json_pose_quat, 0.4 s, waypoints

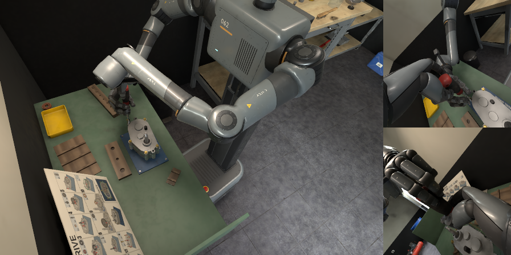R 464 -175 1084, -19 98 0, 98 19 0, 7, tips 17 34 124, 24 58 124, 6 57 124, -14 58 121. L 471 -199 1141, 0 0 -100, 41 91 0, 17, tips 17 -32 123, 26 -69 125, 6 -62 123, -13 -41 61. Base. Camera 698 392 1807, -42 -39 -82, -77 63 10
{"right": {"position": [0.464, -0.175, 1.084], "rotation": [0.544, -0.451, -0.545, -0.451], "gripper": 0.007, "thumb": [0.017, 0.034, 0.124], "index": [0.024, 0.058, 0.124], "middle": [0.006, 0.057, 0.124], "ring": [-0.014, 0.058, 0.121]}, "left": {"position": [0.471, -0.199, 1.141], "rotation": [0.001, -0.209, -0.978, -0.002], "gripper": 0.017, "thumb": [0.017, -0.032, 0.123], "index": [0.026, -0.069, 0.125], "middle": [0.006, -0.062, 0.123], "ring": [-0.013, -0.041, 0.061]}, "base": [0.000, 0.000, 0.000]}

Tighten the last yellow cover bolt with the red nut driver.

{"right": {"position": [0.465, -0.176, 1.085], "rotation": [0.544, -0.448, -0.548, -0.451], "gripper": 0.004, "thumb": [0.017, 0.036, 0.123]}, "left": {"position": [0.470, -0.201, 1.140], "rotation": [0.002, -0.298, -0.954, 0.000], "gripper": 0.026, "thumb": [0.017, -0.026, 0.123], "index": [0.026, -0.074, 0.125], "middle": [0.006, -0.069, 0.123]}, "base": [0.000, 0.000, 0.001]}
